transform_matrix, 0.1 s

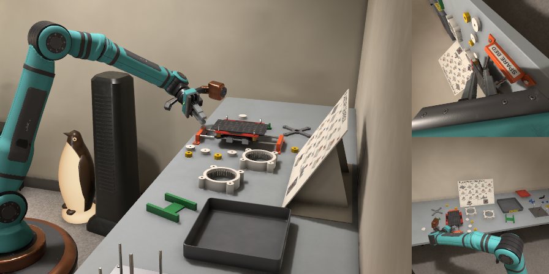R 800 84 78, 30 -86 -41, 2 44 -90, 16. Base. Camera 358 -1675 687, 23 91 -35, 97 -24 2
matrix: -0.953 0.017 0.302 0.800 -0.264 0.438 -0.859 0.084 -0.147 -0.899 -0.413 0.078; gripper: 0.016
base: 0.000 0.000 0.000

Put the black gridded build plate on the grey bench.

matrix: -0.899 -0.007 0.438 0.823 -0.436 0.111 -0.893 0.117 -0.042 -0.994 -0.103 0.080
